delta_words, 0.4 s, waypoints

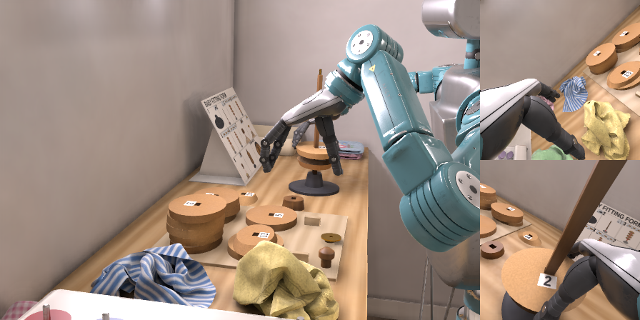R 245 377 1741, -9 95 -31, -98 -4 17, 96, tips 14 -21 119, 22 112 121, 4 108 124. L 112 237 939, 0 100 0, 98 0 -22, 96, tips 15 12 123, 21 -106 124, 4 -106 125. Base. Camera 1289, 1 24 97, 100 -2 0

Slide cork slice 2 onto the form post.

R right 1 down 22 tipaway 0t501523507i497482506m502491501 L right 0
